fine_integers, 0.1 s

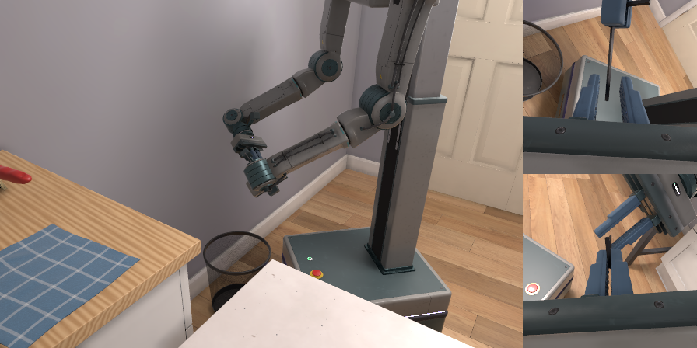R 387 7 699, -29 85 -44, 81 47 36, 3. L 366 69 666, -31 -76 -57, -86 -3 51, 22. Camera 610 1221 1312, -16 -87 -46, -98 18 1
38733,716,69902,-8739,-20045,-10062,318,36604,6874,66613,17529,-13176,2846,2208

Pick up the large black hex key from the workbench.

38708,734,69893,-8543,-20145,-10202,19,36605,6866,66623,17543,-13187,2838,8
